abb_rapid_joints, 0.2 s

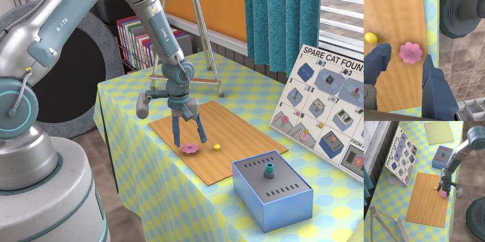R joints -14 50 110 9 25 -59, 495 138 52, -10 5 -99, -90 42 11, 68. Torso joints 247. Camera 42 -838 726, 38 79 -49, 86 -49 -13
MoveAbsJ [-14.5,50.4,109.8,9.4,24.8,-59.3], vmax, fine, tool0;
g_MoveTo 68.1;
Set_torso [247.1];

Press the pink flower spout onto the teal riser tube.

MoveAbsJ [-14.5,50.6,109.6,9.5,24.8,-59.4], vmax, fine, tool0;
